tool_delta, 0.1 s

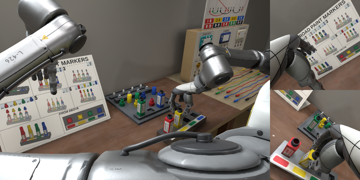R 191 431 688, 0 100 1, -68 -1 73, 23, tips 15 31 134, 26 70 135, 7 70 135, -11 47 60. L -250 256 558, 0 100 0, 61 0 -79, 104, tips 9 10 133, 25 -112 135, 7 -113 135, -11 -113 131. Base. Camera 530, 1 44 90, 100 -3 0

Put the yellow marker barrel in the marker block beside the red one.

R500500507500500500485t499513496i499494498m500494497r500500500 L500500500500500500500 B500500500
